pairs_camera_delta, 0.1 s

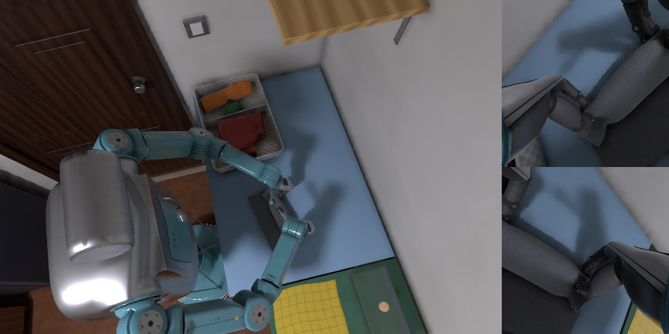R 179 263 1195, -28 46 84, 91 -16 39, 8, tips 16 28 125, 23 50 125, 6 51 126. L 108 116 1262, -29 46 84, -90 16 -40, 10, tips 16 -25 125, 21 -50 125, 5 -49 126. Base. Camera 2044, -7 -37 -93

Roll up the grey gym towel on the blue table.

R: position x=+0 y=+0 z=+1 rotation rx=+0.1 ry=+0.2 rz=-0.1 grip=-8 thumb thumb_x=+2 thumb_y=+30 thumb_z=-11 index index_x=-4 index_y=-16 index_z=-8 middle middle_x=-1 middle_y=-11 middle_z=-6 | L: position x=+1 y=+0 z=+1 rotation rx=+0.1 ry=+0.2 rz=-0.1 grip=-9 thumb thumb_x=+3 thumb_y=-34 thumb_z=-12 index index_x=-2 index_y=+19 index_z=-9 middle middle_x=+0 middle_y=+10 middle_z=-5 | base forward=+0 left=+0 turn_left=+0.0
